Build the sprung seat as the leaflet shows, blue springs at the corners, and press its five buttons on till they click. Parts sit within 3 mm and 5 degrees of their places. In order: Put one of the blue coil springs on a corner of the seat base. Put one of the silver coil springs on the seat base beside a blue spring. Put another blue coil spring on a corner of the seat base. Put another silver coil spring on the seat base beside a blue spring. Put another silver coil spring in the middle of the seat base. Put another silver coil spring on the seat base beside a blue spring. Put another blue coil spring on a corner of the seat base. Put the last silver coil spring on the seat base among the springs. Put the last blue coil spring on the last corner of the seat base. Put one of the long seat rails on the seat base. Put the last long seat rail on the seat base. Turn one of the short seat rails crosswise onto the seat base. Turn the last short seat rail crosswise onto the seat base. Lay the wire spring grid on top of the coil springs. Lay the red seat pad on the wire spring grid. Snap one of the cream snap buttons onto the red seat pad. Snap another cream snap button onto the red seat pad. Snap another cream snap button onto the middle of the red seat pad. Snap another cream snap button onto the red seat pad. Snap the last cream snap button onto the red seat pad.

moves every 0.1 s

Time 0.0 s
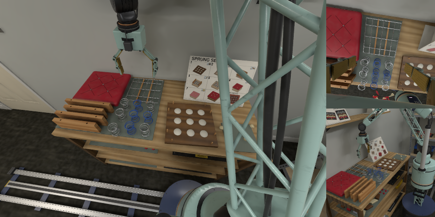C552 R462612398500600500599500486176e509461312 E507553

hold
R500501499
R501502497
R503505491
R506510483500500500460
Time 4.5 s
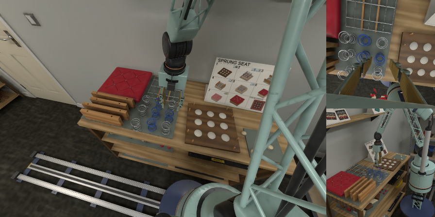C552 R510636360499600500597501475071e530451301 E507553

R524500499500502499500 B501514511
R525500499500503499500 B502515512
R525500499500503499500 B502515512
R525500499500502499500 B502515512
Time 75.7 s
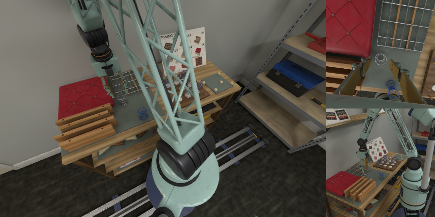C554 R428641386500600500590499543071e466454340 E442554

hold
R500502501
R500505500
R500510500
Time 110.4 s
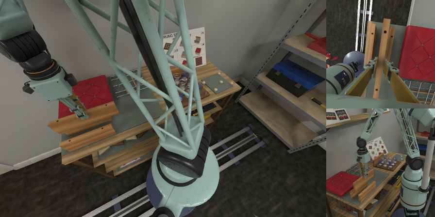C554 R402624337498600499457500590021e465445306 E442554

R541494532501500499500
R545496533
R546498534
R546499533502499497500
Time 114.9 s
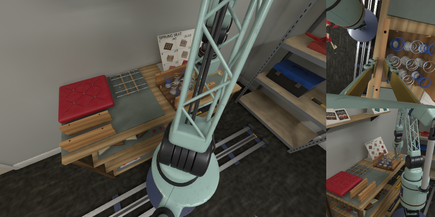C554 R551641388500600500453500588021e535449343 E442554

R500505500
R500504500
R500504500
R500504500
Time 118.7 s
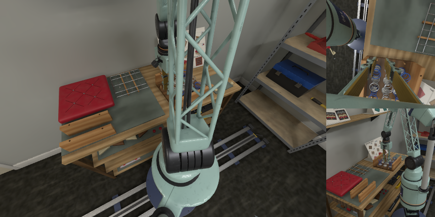C554 R502634384503600501454501589033e509444332 E442554

R446501491
R447501491
R447500489
R447500487499500504500
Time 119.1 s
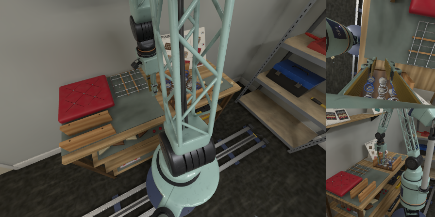C554 R480634381503600501455501589033e498444330 E442554

R447501486
R447501484
R447501483499501504500
R447500482
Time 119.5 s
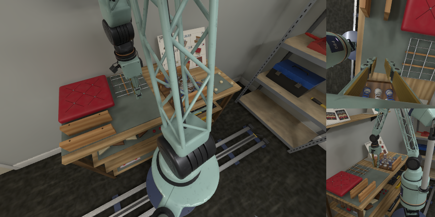C554 R457634375503600502456500590033e487445328 E442554

R447500480
R447501478498500503500
R448501477
R448501476
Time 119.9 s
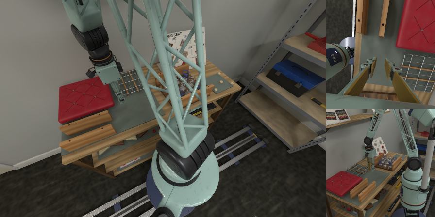C554 R435634366503600502456499590033e475446324 E442554

R449500475
R450501474498501503500
R451501473
R451501472
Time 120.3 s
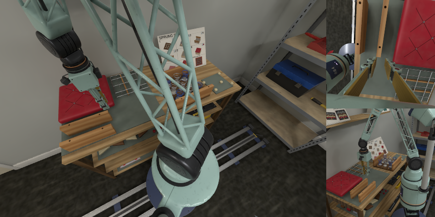C554 R414633356502600502457499590033e464448319 E442554

R451500472497500503500
R451501472
R455503474
R461506476
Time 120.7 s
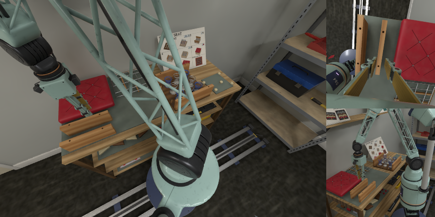C554 R394634345502600501458500591033e453451315 E442554

R471509482
R483511489
R492511495499501502500
R497508499499501502500
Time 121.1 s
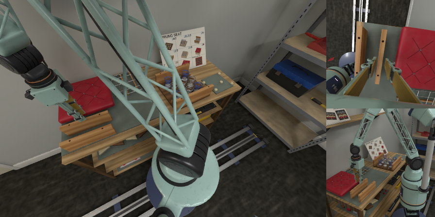C554 R387638341501600501458500591033e446454314 E442554

hold
hold
hold
hold
hold
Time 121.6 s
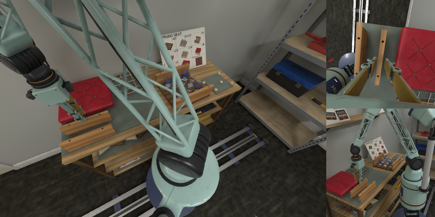C554 R387638341500600500458500591033e446454314 E442554

R500502499
R500506499
R500512499500499500500
R500518499
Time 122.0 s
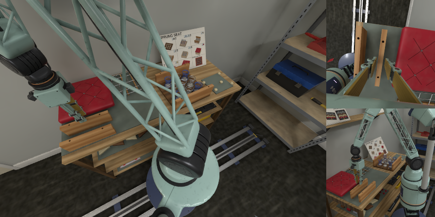C554 R387641340500600500458500591033e443456315 E442554

R500521499
R501520500
R501514500
R500508500
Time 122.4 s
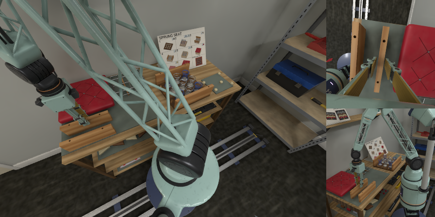C554 R388649340500600500457500591033e437460318 E442554

hold
hold
hold
R500500500500500500476
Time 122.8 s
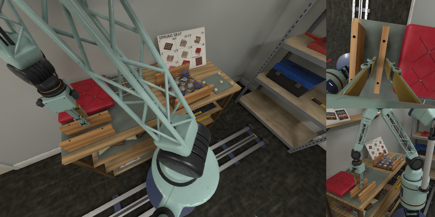C554 R388650340500600500458500591033e436460318 E442554

hold
hold
hold
hold
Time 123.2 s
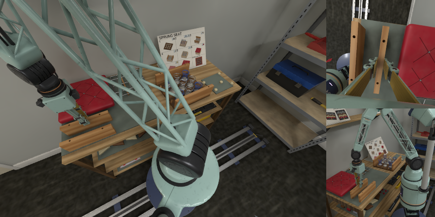C554 R388650340500600500457500591021e436460318 E442554

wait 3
R500498500
R500494500
R500484500
R501474500
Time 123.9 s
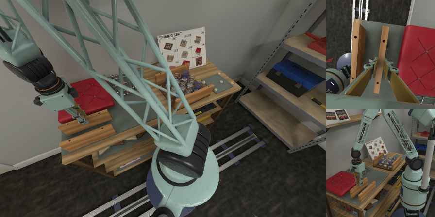C554 R388645340500600500457500591021e439459317 E442554

R505464502500501500500
R510462506500502500500
R521467512500505500500
R531477518500508500500
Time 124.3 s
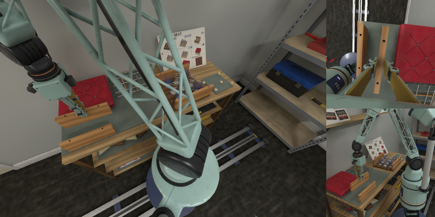C554 R392632343499600500461499592021e453451313 E442554

R541487522500510499500
R546492525500511498500
R549496527501512498500
R551496528501512497500
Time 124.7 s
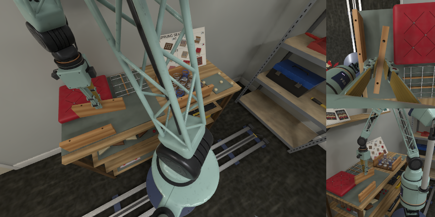C554 R411628353498600499476501597021e468446316 E442554

R551496528501512497500
R550496527501513497500
R550496527502513497500
R551496527502512496500
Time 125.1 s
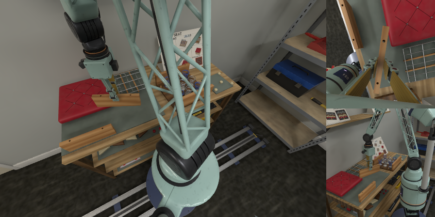C554 R436626366498600499497501600021e480444319 E442554

R551496528502512496500
R550496528502512496500
R550496527501512496500
R551496527501512497500
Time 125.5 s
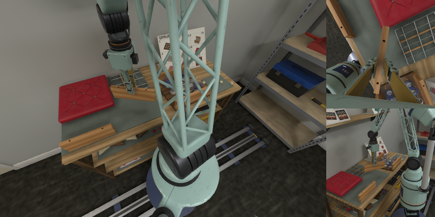C554 R457625377499600498515502599021e490442322 E442554

R551496528502512497500
R550496527502512496500
R550496528501513495500
R551497528501513496500
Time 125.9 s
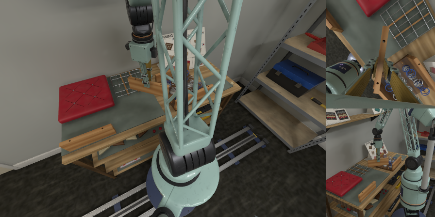C554 R479623389499600498534502594021e500442325 E442554

R551497528501512496500
R550496528501512496500
R550496528501512496500
R550496527501512496500
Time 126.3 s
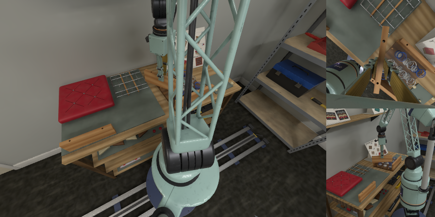C554 R498622399499600497548503588021e508443330 E442554

R551496528501512496500
R551497529501512496500
R551497528501512497500
R550496528501512497500
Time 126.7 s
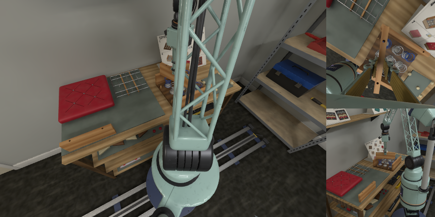C554 R522620412499600497565502576021e516445337 E442554

R550496528500512496500
R550496529500512496500
R551496528501512497500
R551497528501512497500
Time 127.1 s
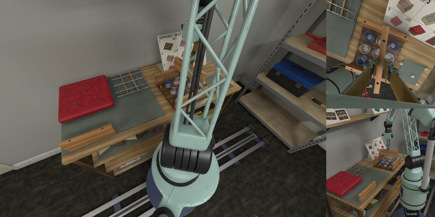C554 R543618423500600496578502563021e526449345 E442554

R549498528501512497500
R546499526501511497500
R539502521501509497500
R529507517501507498500
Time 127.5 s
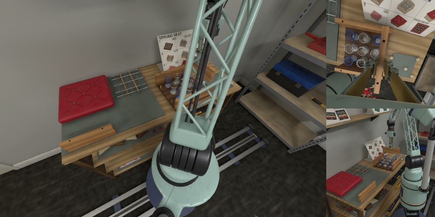C554 R560618432500600495586502551021e535453353 E442554

R518511511501504498500
R509510506501502498500
R503506503
R500504501
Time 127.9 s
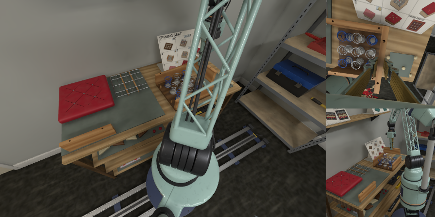C554 R565623435502600496588500548021e538456357 E442554

hold
hold
hold
R501501500
R500503501
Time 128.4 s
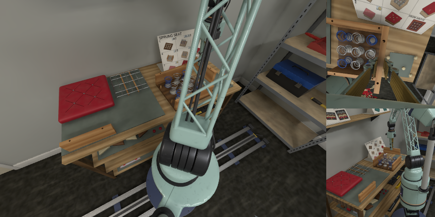C554 R565623435502600496588500548021e538456358 E442554

R500505501
R500505500
R499504501
R498502503
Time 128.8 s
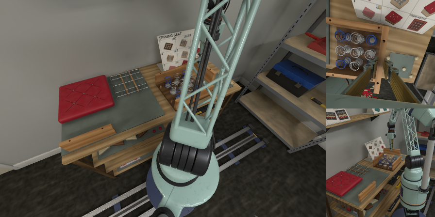C554 R565626435502600496588500548021e538457359 E442554

R499502502501500501500
R500504500502500501500
R501507498503500502500
R501509498503500501500
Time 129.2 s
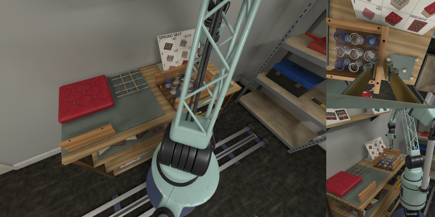C554 R565628435500600499588500548021e539457360 E442554

R502512498
R500515498
R500516500
R500515500
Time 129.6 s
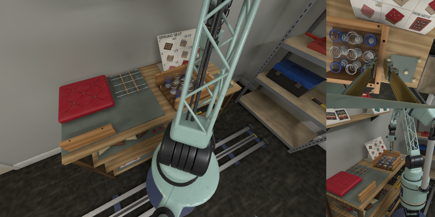C554 R565634435500600500588500548021e541459363 E442554

R500511500
R500507500
R500503500
R500501500
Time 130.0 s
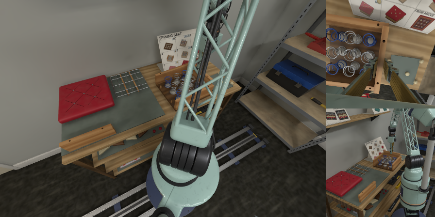C554 R565638435500600500588500548021e542461365 E442554

hold
hold
R499500499
R499502499
R500504500
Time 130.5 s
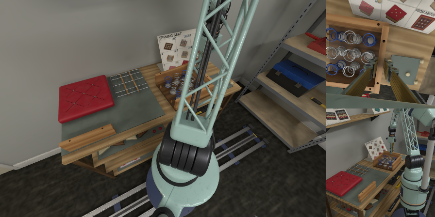C554 R565639435500600500588500548021e542461366 E442554

R500504500
R500504500
R500504500
R500504500
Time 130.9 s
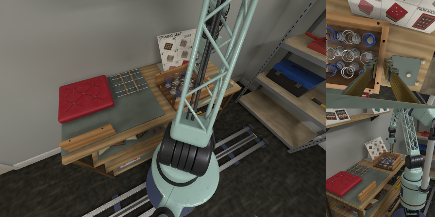C554 R565642435500600500588500548021e542462367 E442554

R500504500
R500504500
R500505500
R500504500
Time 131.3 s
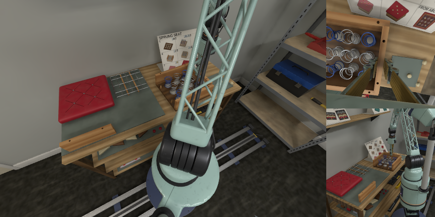C554 R565644435500600500588500548021e543463369 E442554

R500504500
R500504500
R500504500
R500504500
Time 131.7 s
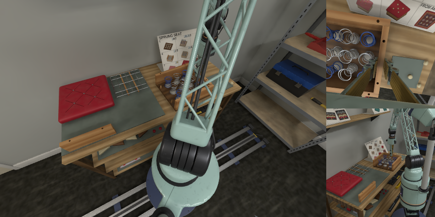C554 R565646435500600500588500548021e543464370 E442554

R500503500
R500502500
hold
hold
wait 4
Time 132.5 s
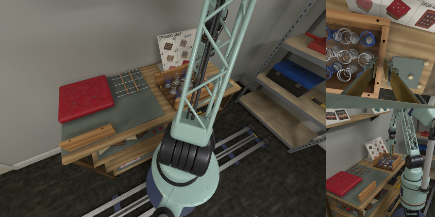C554 R565647435500600500588500548021e544465371 E442554

hold
R500499500
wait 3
R500500500500500500510
R500500500500500500508
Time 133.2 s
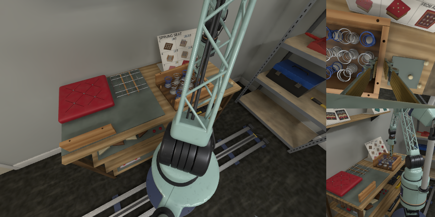C554 R565647435500600500588500548021e544465371 E442554

hold
hold
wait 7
R500499500
hold
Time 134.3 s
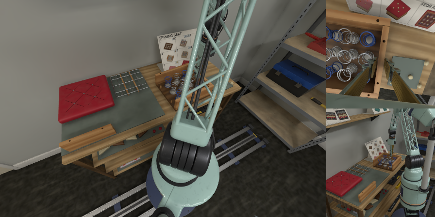C554 R565647435500600500588500548029e544465371 E442554

hold
hold
R500498500
R500494500
R499483499
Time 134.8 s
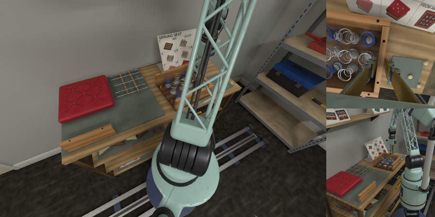C554 R565646435500600500588500548029e543464370 E442554

R496473498
R488470493500498500500
R480474489499495500504
R468484481499492501500
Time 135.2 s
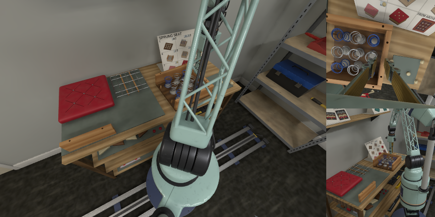C554 R560634432501600501586499551029e538457361 E442554

R459493476499490501500
R454499473499488500500
R453501472499488501500
R453501472499488501500
